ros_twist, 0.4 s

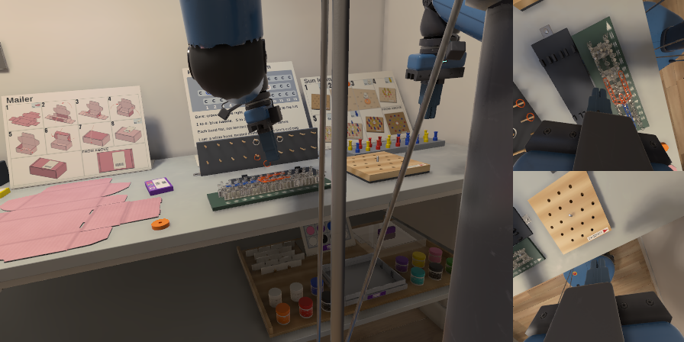R 435 -187 163, 14 0 -99, 0 -100 0, 2. L 470 162 81, -6 -21 -98, -96 29 0, 1. Base. Camera -223 172 250, 96 4 -28, 2 -100 -8

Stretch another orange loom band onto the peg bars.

right_twist: {linear: {x: 0.000, y: 0.000, z: 0.000}, angular: {x: 0.00, y: 0.00, z: 0.00}}
right_gripper: {position: 0.006}
left_twist: {linear: {x: -0.052, y: 0.017, z: 0.007}, angular: {x: -0.04, y: 0.02, z: 0.20}}
left_gripper: {position: 0.005}
cmd_vel: {linear: {x: 0.000, y: 0.000}, angular: {z: 0.000}}
